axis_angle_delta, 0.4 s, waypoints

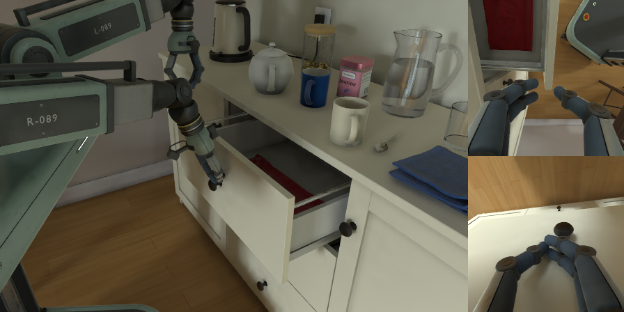R 426 238 717, 36 4 -93, -37 92 -10, 0, tips 0 -4 145, 12 6 146, -12 6 146. L 334 499 876, -2 -7 -100, -88 -48 5, 22, tips 0 20 145, 12 -19 147, -12 -19 147. Camera 436 -549 1225, 3 87 -50, 100 -4 0

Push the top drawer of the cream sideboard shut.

right position: 8.1 4.4 0.1; rotation: 0.69 -0.71 0.13 16.7; thumb: 0.0 0.2 -0.1; index: 0.0 -0.1 -0.1; middle: 0.0 -0.1 -0.1
left position: 0.0 0.0 0.0; gripper: 2.3; thumb: 0.0 0.0 0.0; index: 0.0 0.0 0.0; middle: 0.0 0.0 0.0
